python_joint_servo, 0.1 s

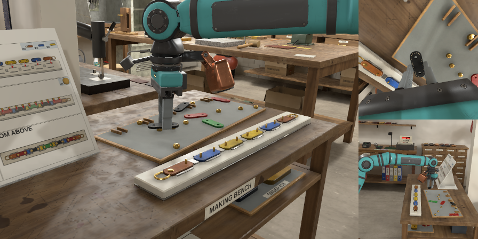R joints -1 19 77 0 83 142, 852 9 68, 1 0 -100, 63 -78 0, 27. Camera 512 704 333, 38 -87 -32, -91 -41 2
arm.servo_j([-0.010, 0.330, 1.344, 0.003, 1.457, 2.470])
arm.gripper.move(0.027)

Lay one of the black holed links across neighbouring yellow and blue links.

arm.servo_j([-0.009, 0.233, 1.478, -0.002, 1.427, 2.238])
arm.gripper.move(0.022)
